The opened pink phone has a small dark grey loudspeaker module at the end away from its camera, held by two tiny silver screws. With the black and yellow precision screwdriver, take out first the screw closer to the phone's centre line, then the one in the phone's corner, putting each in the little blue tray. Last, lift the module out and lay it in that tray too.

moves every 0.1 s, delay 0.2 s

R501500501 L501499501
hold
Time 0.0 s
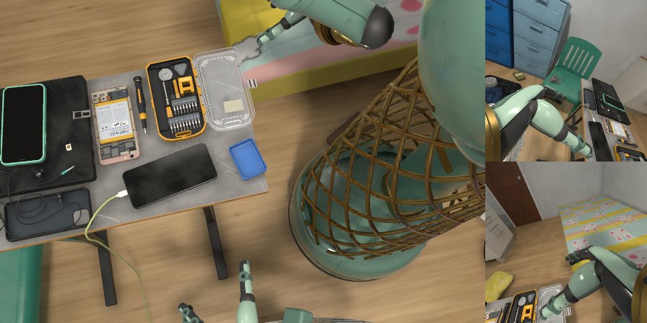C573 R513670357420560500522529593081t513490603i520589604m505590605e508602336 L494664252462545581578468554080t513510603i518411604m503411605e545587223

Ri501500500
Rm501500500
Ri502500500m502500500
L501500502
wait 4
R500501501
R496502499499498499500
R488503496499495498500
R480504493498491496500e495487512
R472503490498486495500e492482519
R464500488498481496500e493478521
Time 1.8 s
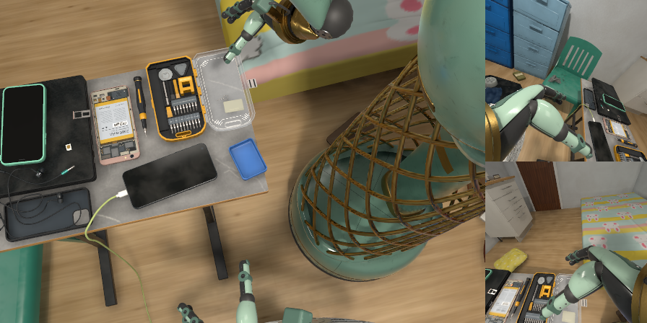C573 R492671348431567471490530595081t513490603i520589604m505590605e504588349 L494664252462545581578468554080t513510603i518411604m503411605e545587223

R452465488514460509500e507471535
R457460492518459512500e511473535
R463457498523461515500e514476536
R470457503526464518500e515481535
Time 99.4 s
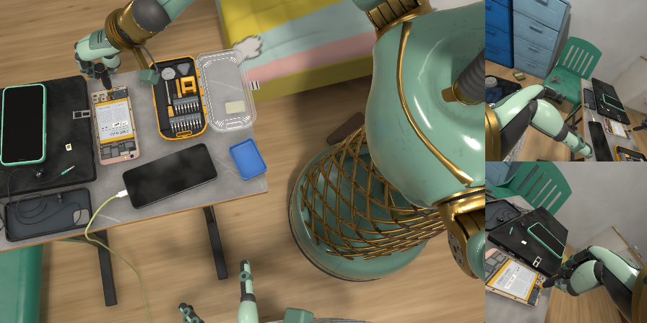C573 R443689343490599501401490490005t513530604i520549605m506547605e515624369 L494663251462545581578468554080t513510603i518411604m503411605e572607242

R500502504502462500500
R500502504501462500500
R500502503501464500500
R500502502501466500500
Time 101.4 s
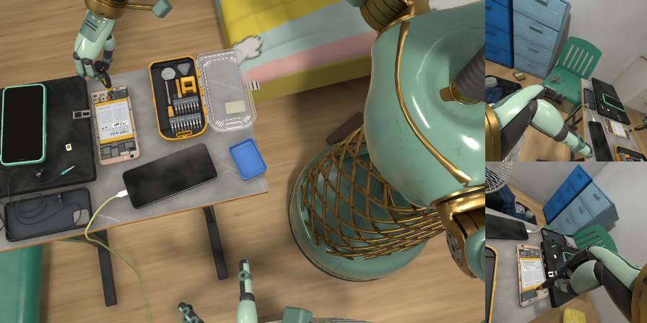C573 R442687344490599496435490425005t513530604i520549605m506547605e512641383 L494663252462545581578468554080t513510603i518411604m503411605e573607242

R503500498498539499500
R503500498498541499500
R502500500498542500500
R501499501497545500500t500509498e504484435
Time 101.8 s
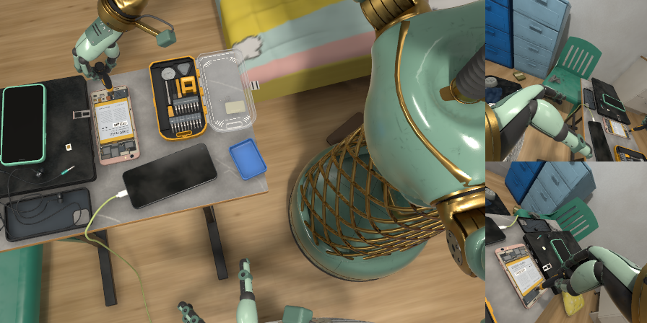C573 R443688343490599499406490467005t513530604i520549605m506547605e516625372 L494663252462545581578468554080t513510603i518411604m503411605e573607242

R500498501497550500500
R500499501498553500500e494515452
R501501499498552500500
R502503498498535500500
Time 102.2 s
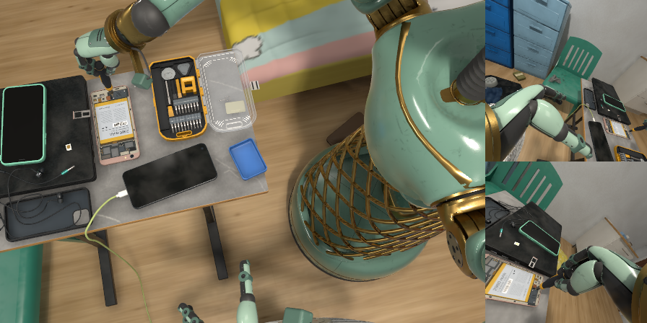C573 R442687344490599503407490537005t512530605i520549605m506547605e517622346 L494664252462545581578468554080t513510603i518411604m503411605e573607242

R503505499499513500500
hold
hold
R501500501500500500500
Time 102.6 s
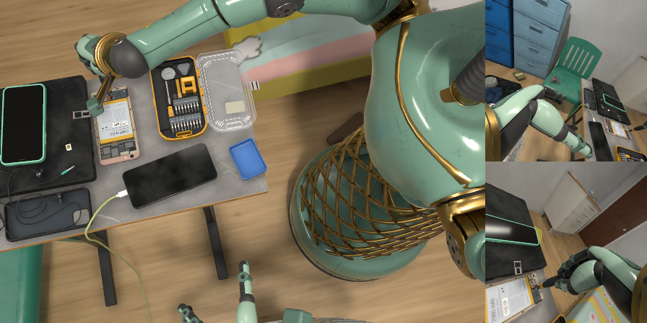C573 R443688343491600505430491571005t512530605i520549605m506547605e515628341 L494664251462545581578468554080t513510603i518411604m503411605e573607242

hold
hold
R501500501498499498500
R500499502497499497500
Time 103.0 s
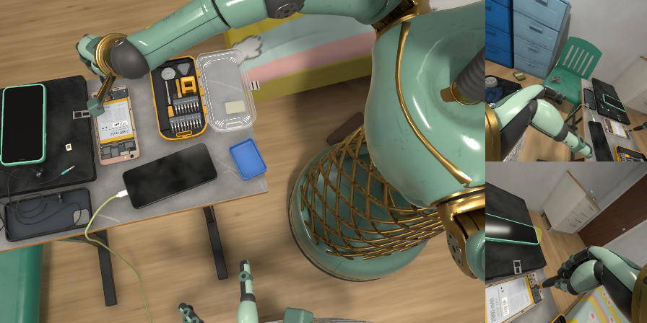C573 R443688343492600505430491571005t512530605i520549605m506547605e514628340 L494664251462545581578468554080t513510603i518411604m503411605e573607242

R500500502
hold
hold
hold
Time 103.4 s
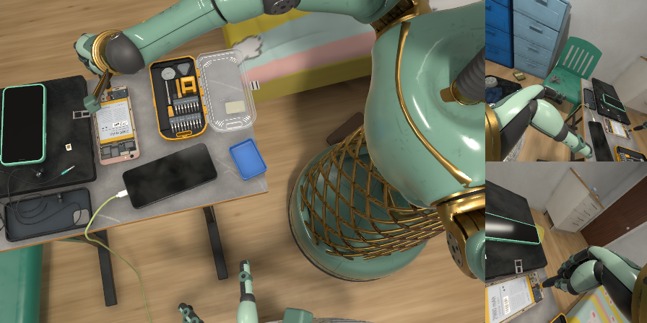C573 R442688343494600502430494571005t512530605i520549605m506547605e514628342 L494664252462545581578468554080t513510603i518411604m503411605e573607242

hold
hold
R502500501
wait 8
R502501501
R502502501
R502502501
R501503501500499499500t501510496i499495498
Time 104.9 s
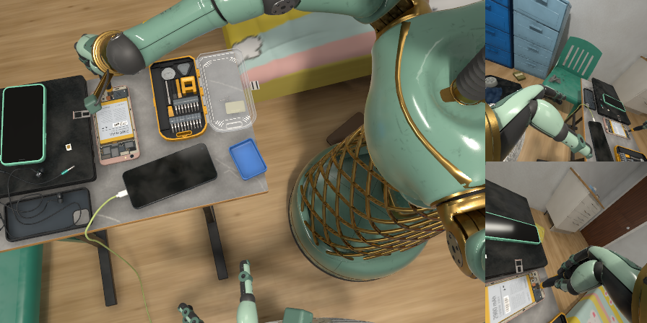C573 R443688343494600502430494571005t512530605i520549605m506547605e514628342 L494664252462545581578468554080t513510603i518411604m503411605e573607242

R501503501500492499500
R501502502500483500500
R501502502501473500500
R501502502502466500500
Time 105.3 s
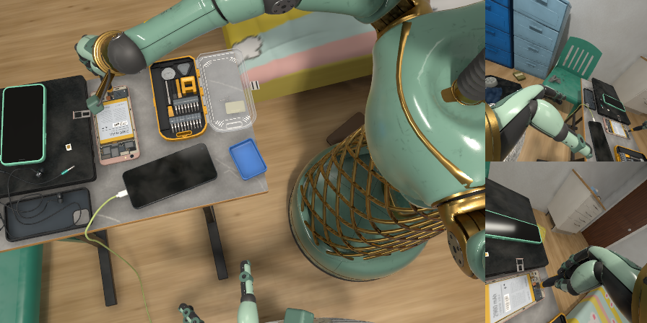C573 R443688343495600502424494564005t512530604i520549605m506547605e514626344 L494663251462545581578468554080t513510603i518411604m503411605e573607242

R502502502502463500500
R502502501501462500500e498498542
R501502500501462500500
R501502501501462500500
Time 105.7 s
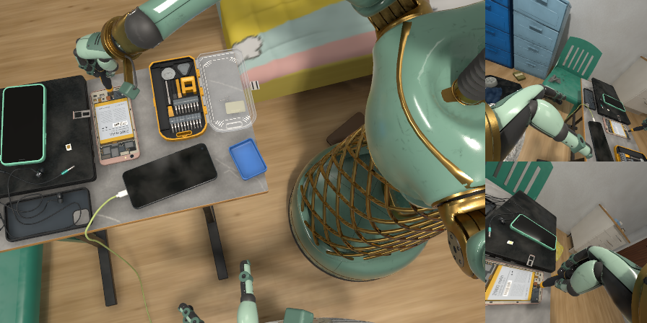C573 R443689344493600502402493519005t512530604i520549605m506547605e516621357 L494663251462545581578468554080t513510603i518411604m503411605e572607242

R501502501502462500500
R500502502502462500500
R500502503502462501500
R501502504501462501500
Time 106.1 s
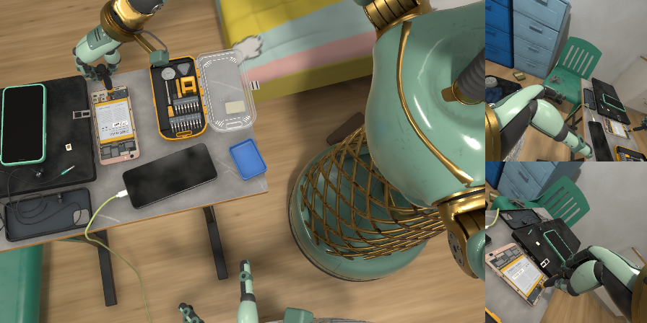C573 R443689343493600501408494462005t512530604i520549605m506547605e513632378 L494663252462545581578468554080t513510603i518411604m503411605e572607242

R501501503501463500500
R500501502502465500500
R501502500501473500500
R502502499500483500500
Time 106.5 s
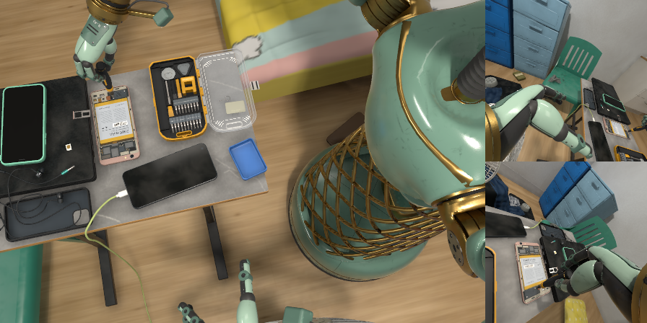C573 R442688344492600499442495418005t512530604i520549605m506547605e508645378 L494663252462545581578468554080t513510603i518411604m503411605e572607242

R502502500501489500500
R504501500501491500500e491514465
R505498499500494500500e494509477
R504495499500500500500e499498499
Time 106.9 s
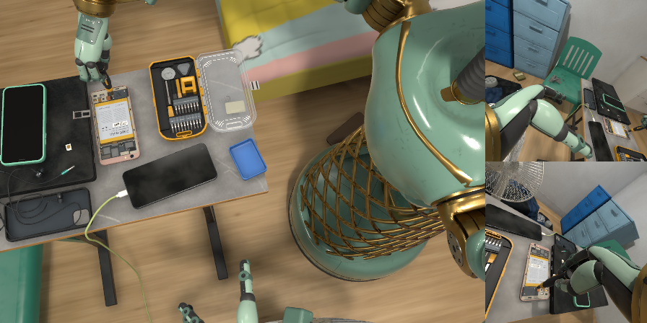C573 R442688344493600498465495407005t512530604i520549605m506547605e504650366 L494663252462545581578468554080t513510603i518411604m503411605e573607242

R502495501500507500500e505489524
R503497501500513500500e509487534
R504498500499515500500
R504500499499515500500
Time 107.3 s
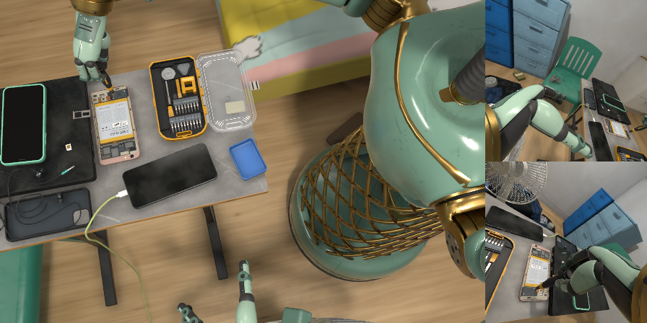C573 R442687344493600498461496408005t512530604i520549605m506547605e506647373 L494663252462545581578468554080t513510603i518411604m503411605e573606242

R503501499499515500500
R502500499499515500500
R502500499499520500500
R502500499499531500500
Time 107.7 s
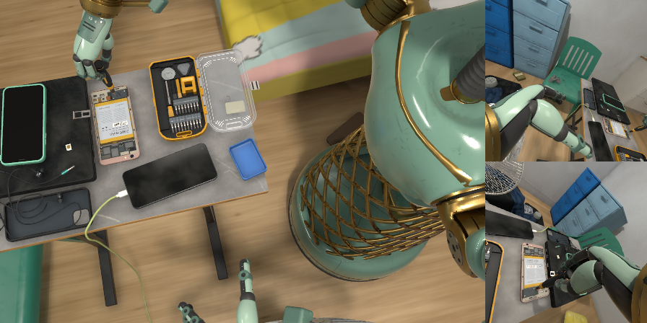C573 R442687344493600499440495420005t512530604i520549605m506547605e510642381 L494663252462545581578468554080t513510603i518411604m503411605e573607242

R502500498498540500500
R502500498497543500500
R502499499497544499500
R501499500497547499500
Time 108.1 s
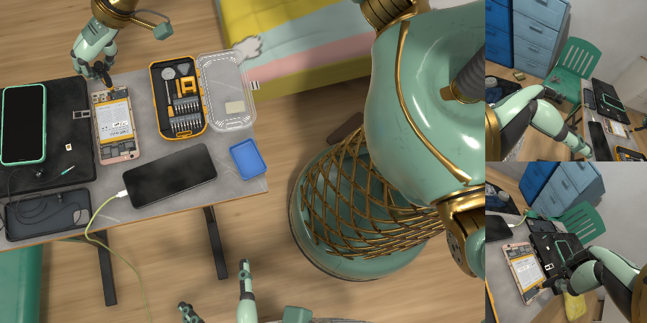C573 R442687344493600501409494459005t512530604i520549605m506547605e514628376 L494663252462545581578468554080t513510603i518411604m503411605e573607242

R501499501498551500500e500491442
R500499501498553500500
R500500501497553500500
R501502499497541500500
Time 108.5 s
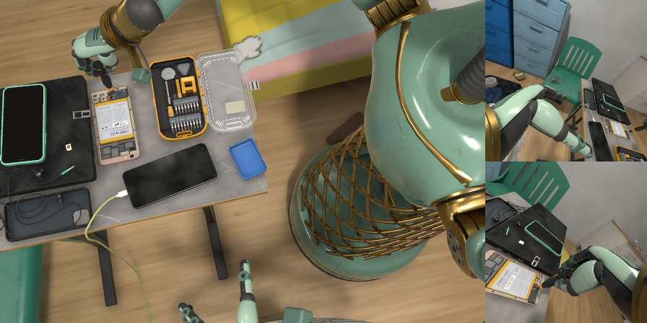C573 R442687344494600502405494530005t512530604i520549605m506547605e515623352 L494664252462545581578468554080t513510603i518411604m503411605e573607242

R503504499499519500500
R503504501
hold
hold
